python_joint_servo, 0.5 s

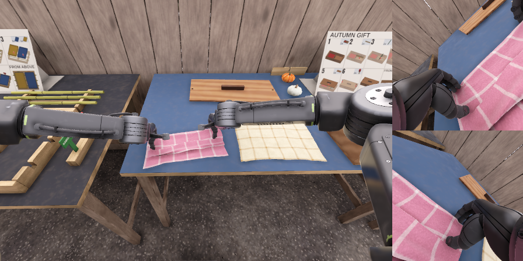R joints 97 29 -114 99 50 -56 83, 582 -67 14, 5 1 -100, 99 12 5, 40, tips 12 13 104, 18 66 105, 3 65 105, -11 66 102, -23 68 92. L joints 103 43 -122 117 44 -64 98, 528 161 14, 4 1 -100, -99 -12 -4, 39, tips 12 -13 104, 18 -65 105, 3 -65 105, -11 -66 102, -23 -68 92. Torso joints 611. Base. Head 0 46. Camera 135 0 483, 69 0 -72, 0 -100 0
right.servo_j([1.692, 0.502, -1.997, 1.735, 0.865, -0.970, 1.449])
right.gripper.move(0.040)
right.move_thumb(0.012, 0.013, 0.104)
right.move_index(0.018, 0.066, 0.105)
right.move_middle(0.003, 0.065, 0.105)
right.move_ring(-0.011, 0.066, 0.102)
right.move_little(-0.023, 0.068, 0.092)
left.servo_j([1.801, 0.753, -2.134, 2.042, 0.769, -1.114, 1.713])
left.gripper.move(0.039)
left.move_thumb(0.012, -0.013, 0.104)
left.move_index(0.018, -0.065, 0.105)
left.move_middle(0.003, -0.065, 0.105)
left.move_ring(-0.011, -0.066, 0.102)
left.move_little(-0.023, -0.068, 0.092)
torso.move(0.611)
base.move(0.000, 0.000, 0.000)
head.move(0.000, 0.800)

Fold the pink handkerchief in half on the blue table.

right.servo_j([1.683, 0.498, -1.998, 1.724, 0.861, -0.964, 1.447])
right.gripper.move(0.035)
right.move_thumb(0.013, 0.019, 0.104)
right.move_index(0.017, 0.063, 0.105)
right.move_middle(0.003, 0.063, 0.105)
right.move_ring(-0.011, 0.061, 0.102)
right.move_little(-0.023, 0.063, 0.092)
left.servo_j([1.791, 0.748, -2.134, 2.029, 0.766, -1.109, 1.714])
left.gripper.move(0.034)
left.move_thumb(0.013, -0.020, 0.104)
left.move_index(0.018, -0.062, 0.105)
left.move_middle(0.003, -0.064, 0.105)
left.move_ring(-0.011, -0.061, 0.102)
left.move_little(-0.023, -0.063, 0.092)
